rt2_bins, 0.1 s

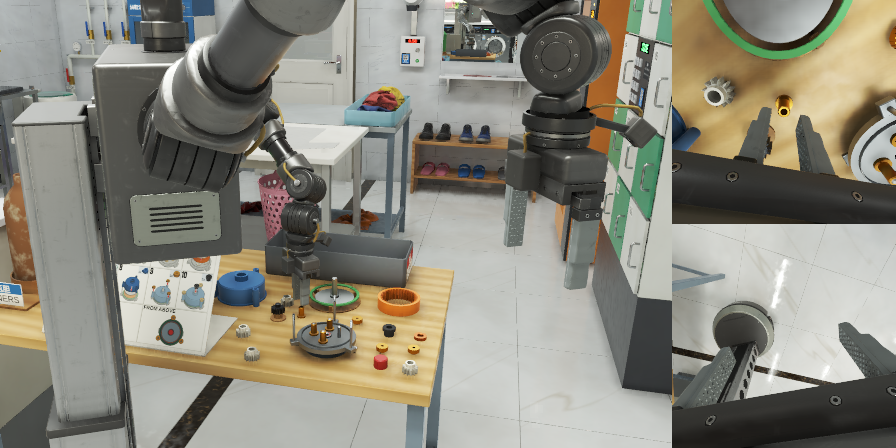R 415 -478 506, 0 0 -100, 0 -100 0, 110. L 340 406 54, 0 0 -100, 27 -96 0, 28. Base. Camera 30 -1045 765, 25 91 -33, 96 -26 1

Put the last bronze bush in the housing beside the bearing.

0 128 128 128 128 128 128 0 128 128 121 128 128 128 191 128 128 128
